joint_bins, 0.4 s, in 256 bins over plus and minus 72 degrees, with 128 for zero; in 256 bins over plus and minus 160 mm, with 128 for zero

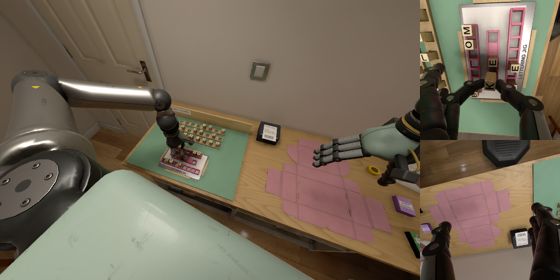R joints 144 41 -124 123 -73 35 75, 436 -212 375, 0 0 -100, 0 100 0, 126, tips 0 -75 145, 23 74 147, 0 74 147, -23 74 147. L joints 92 74 -111 124 -70 -13 141, 395 357 106, 7 0 -100, -100 -5 -7, 13, tips 0 17 145, 23 -78 145, 0 -14 146, -23 -79 145. Torso joints 794. Base. Head 28 53. Camera 120 36 713, 53 28 -80, 47 -88 0

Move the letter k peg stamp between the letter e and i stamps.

128 128 128 128 128 128 128 255 128 128 128 128 128 128 128 128 128 128 128 128 127 128 128 128 128 127 135 1 128 128 128 128 128 128 128 128 128 128 128 128 128 128 128 128 128 128
